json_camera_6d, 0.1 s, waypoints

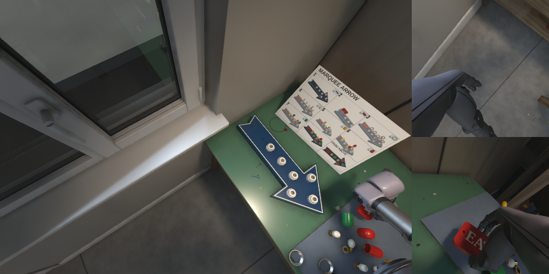R 675 285 804, 0 36 93, 73 63 -25, 50, tips 15 14 124, 23 79 125, 5 79 125, -12 41 57, -27 39 53. L -159 800 841, 30 90 30, 20 25 -95, 96, tips 15 12 123, 26 -105 124, 5 -106 125, -16 -106 122, -40 -102 103. Base. Camera 1733, 0 -36 -93
{"right": {"position": [0.675, 0.285, 0.804], "rotation": [0.680, -0.683, 0.265, 0.733, 0.634, -0.248], "gripper": 0.050, "thumb": [0.015, 0.014, 0.124], "index": [0.023, 0.079, 0.125], "middle": [0.005, 0.079, 0.125], "ring": [-0.012, 0.041, 0.057], "little": [-0.027, 0.039, 0.053]}, "left": {"position": [-0.159, 0.800, 0.841], "rotation": [0.933, -0.346, 0.102, 0.196, 0.248, -0.949], "gripper": 0.096, "thumb": [0.015, 0.012, 0.123], "index": [0.026, -0.105, 0.124], "middle": [0.005, -0.106, 0.125], "ring": [-0.016, -0.106, 0.122], "little": [-0.040, -0.102, 0.103]}, "base": [0.000, 0.000, 0.000]}

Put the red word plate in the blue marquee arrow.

{"right": {"position": [0.634, 0.250, 0.808], "rotation": [0.579, -0.760, 0.295, 0.815, 0.539, -0.211], "gripper": 0.036, "thumb": [0.017, 0.041, 0.118], "index": [0.022, 0.064, 0.123], "middle": [0.005, 0.064, 0.121], "ring": [-0.011, 0.041, 0.057], "little": [-0.027, 0.040, 0.051]}, "left": {"position": [-0.159, 0.800, 0.841], "rotation": [0.934, -0.343, 0.102, 0.195, 0.248, -0.949], "gripper": 0.096, "thumb": [0.015, 0.012, 0.123], "index": [0.026, -0.105, 0.124], "middle": [0.005, -0.106, 0.125], "ring": [-0.016, -0.106, 0.122], "little": [-0.040, -0.102, 0.103]}, "base": [0.000, 0.000, 0.000]}
